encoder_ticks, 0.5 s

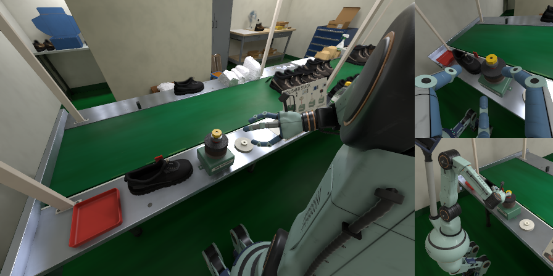R joints 68 -4 126 65 92 2, 293 -155 287, 66 58 -47, 21 -75 -62, 79, tips 0 -53 147, 39 22 147, -39 22 147. Torso joints 165. Base. Camera 51 169 618, 62 -35 -70, -50 -87 0
2818,2005,3484,2790,3094,2069,79,0,-53,147,39,22,147,-39,22,147,165,0,0,2048

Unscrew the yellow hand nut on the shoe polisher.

2690,2032,3370,2649,3072,2300,59,0,-42,147,36,21,147,-36,21,147,165,0,0,2048
